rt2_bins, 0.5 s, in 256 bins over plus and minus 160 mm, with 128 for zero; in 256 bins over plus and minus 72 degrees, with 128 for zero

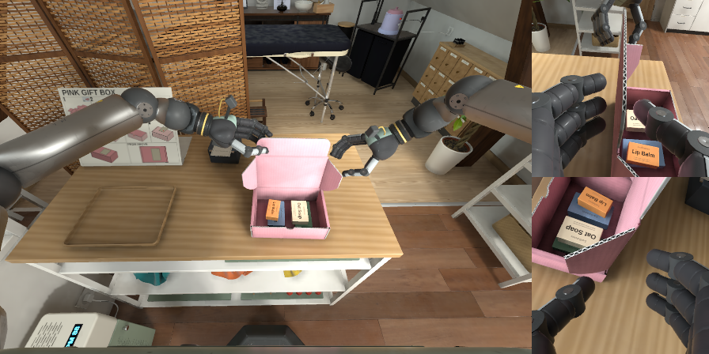R 576 -230 1050, 3 70 -71, 92 27 30, 46, tips 0 -33 145, 23 32 147, 0 31 147, -23 31 146. L 581 6 1118, -4 -92 -38, -100 3 2, 24, tips 0 21 144, 23 -21 146, 0 -20 146, -23 -20 146. Base. Head 0 49. Camera 134 -1 1493, 66 0 -75, 0 -100 0

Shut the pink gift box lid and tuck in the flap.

0 128 128 128 128 128 128 160 128 128 128 128 128 128 128 128 128 128 128 128 126 128 128 127 121 128 231 128 120 129 128 134 128 128 135 128 128 136 128 128 128 128 128 128
